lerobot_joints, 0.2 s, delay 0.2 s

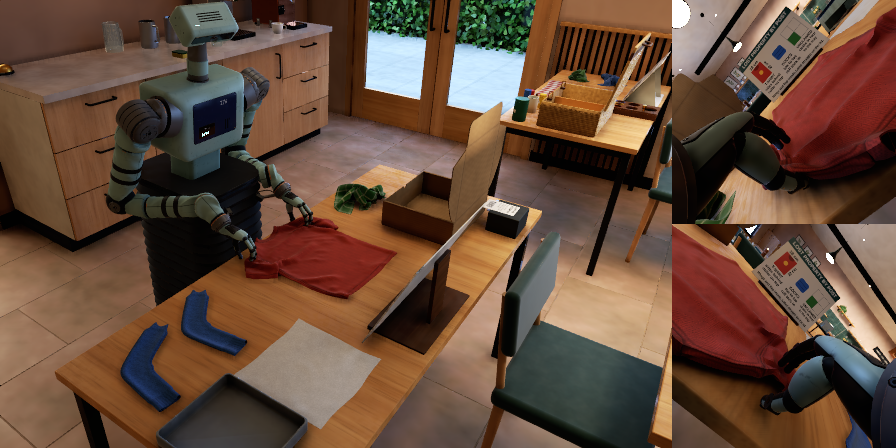R joints -21 10 -31 126 -16 -57 49, 328 -137 23, 31 0 -95, 95 0 31, 43, tips 12 10 105, 18 66 105, 4 66 105. L joints -23 5 -29 124 -20 -51 44, 336 134 24, 35 1 -94, -94 -1 -35, 46, tips 12 -7 105, 18 -65 106, 3 -66 105. Torso joints 253. Base. Camera 1345 -1157 968, -48 72 -50, 82 57 2
{"right_j1.pos": -20.8, "right_j2.pos": 9.7, "right_j3.pos": -30.5, "right_j4.pos": 126.1, "right_j5.pos": -16.0, "right_j6.pos": -57.0, "right_j7.pos": 48.7, "right_grip.pos": 53, "right_thumb_x.pos": 12.5, "right_thumb_y.pos": 10.4, "right_thumb_z.pos": 104.7, "right_index_x.pos": 17.6, "right_index_y.pos": 65.8, "right_index_z.pos": 105.2, "right_middle_x.pos": 3.6, "right_middle_y.pos": 65.6, "right_middle_z.pos": 104.8, "left_j1.pos": -22.8, "left_j2.pos": 4.5, "left_j3.pos": -28.5, "left_j4.pos": 124.3, "left_j5.pos": -19.9, "left_j6.pos": -50.8, "left_j7.pos": 43.7, "left_grip.pos": 57, "left_thumb_x.pos": 11.8, "left_thumb_y.pos": -6.7, "left_thumb_z.pos": 104.7, "left_index_x.pos": 17.6, "left_index_y.pos": -65.2, "left_index_z.pos": 105.7, "left_middle_x.pos": 3.3, "left_middle_y.pos": -65.9, "left_middle_z.pos": 104.8, "t1.pos": 252.8, "forward.pos": 0.0, "left.pos": 0.0, "turn_left.pos": 0.0}

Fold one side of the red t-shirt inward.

{"right_j1.pos": -18.5, "right_j2.pos": 11.3, "right_j3.pos": -30.4, "right_j4.pos": 130.6, "right_j5.pos": -4.7, "right_j6.pos": -70.9, "right_j7.pos": 49.2, "right_grip.pos": 50, "right_thumb_x.pos": 12.5, "right_thumb_y.pos": 12.6, "right_thumb_z.pos": 104.7, "right_index_x.pos": 17.8, "right_index_y.pos": 66.1, "right_index_z.pos": 105.7, "right_middle_x.pos": 3.7, "right_middle_y.pos": 65.5, "right_middle_z.pos": 104.8, "left_j1.pos": -19.4, "left_j2.pos": 3.4, "left_j3.pos": -32.1, "left_j4.pos": 125.9, "left_j5.pos": -11.4, "left_j6.pos": -67.7, "left_j7.pos": 46.0, "left_grip.pos": 52, "left_thumb_x.pos": 13.5, "left_thumb_y.pos": -11.5, "left_thumb_z.pos": 104.7, "left_index_x.pos": 17.5, "left_index_y.pos": -65.6, "left_index_z.pos": 105.4, "left_middle_x.pos": 3.5, "left_middle_y.pos": -66.6, "left_middle_z.pos": 105.3, "t1.pos": 252.4, "forward.pos": -0.2, "left.pos": 0.0, "turn_left.pos": 0.0}
